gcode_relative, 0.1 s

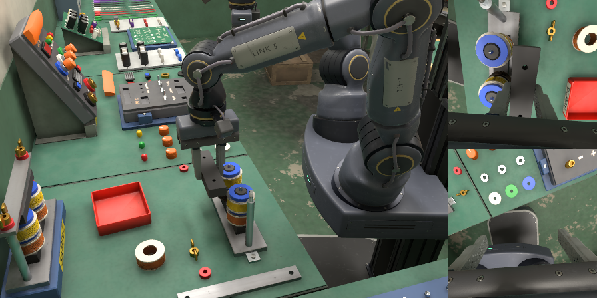R 361 -112 233, 0 0 -100, 0 -100 0, 110. L 424 251 125, -1 0 -100, 95 30 -1, 34. Base. Camera 378 906 604, 2 -84 -55, -100 -2 0

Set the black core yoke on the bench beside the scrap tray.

T2 G91 G1 X12.0 Y1.0 Z-14.8 A0.0 B0.0 C0.0 S23.7
